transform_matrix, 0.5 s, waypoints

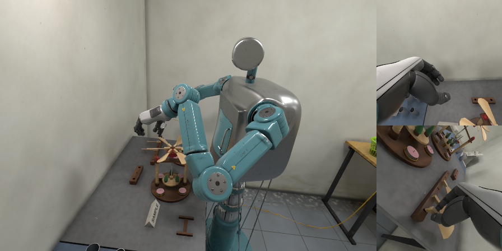R 426 -484 60, 24 -5 -97, 19 98 -1, 0, tips 15 36 124, 16 56 126, 7 44 67. L 460 131 428, 11 -46 -88, -97 -24 0, 31, tips 15 -23 125, 22 -69 125, 4 -70 125. Base. Camera 410 803 784, -13 -89 -44, -99 11 7
right matrix: -0.952 0.190 0.239 0.426 0.183 0.982 -0.052 -0.484 -0.245 -0.006 -0.970 0.060; gripper: 0.000; thumb: 0.015 0.036 0.124; index: 0.016 0.056 0.126; middle: 0.007 0.044 0.067
left matrix: 0.215 -0.970 0.112 0.460 -0.856 -0.243 -0.456 0.131 0.470 0.002 -0.883 0.428; gripper: 0.031; thumb: 0.015 -0.023 0.125; index: 0.022 -0.069 0.125; middle: 0.004 -0.070 0.125
base: 0.000 0.000 0.000

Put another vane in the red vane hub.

right matrix: -0.952 0.189 0.239 0.426 0.182 0.982 -0.051 -0.484 -0.245 -0.005 -0.970 0.060; thumb: 0.016 0.046 0.121; index: 0.017 0.046 0.123; middle: 0.007 0.045 0.062
left matrix: 0.215 -0.970 0.113 0.460 -0.856 -0.243 -0.456 0.131 0.470 0.002 -0.883 0.428; gripper: 0.032; index: 0.022 -0.070 0.125
